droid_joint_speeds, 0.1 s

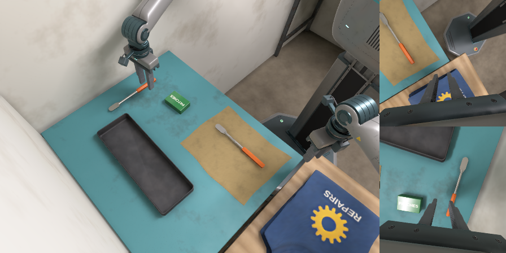R joints 83 43 -101 69 91 -74 6, 711 -391 75, 0 0 -100, 35 -94 0, 38. L joints 60 44 -77 141 70 -101 -6, 378 178 110, 0 0 -100, -99 17 0, 29. Torso joints 799. Base. Camera 908 284 899, -26 -44 -86, -87 50 1

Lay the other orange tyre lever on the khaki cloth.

[-0.09, -0.10, 0.07, -0.43, 0.06, -0.01, -0.13, 0.70, 0.00, 0.00, 0.00, 0.01, 0.00, 0.00, 0.00, 0.77, 0.000, 0.000, 0.000, 0.00]
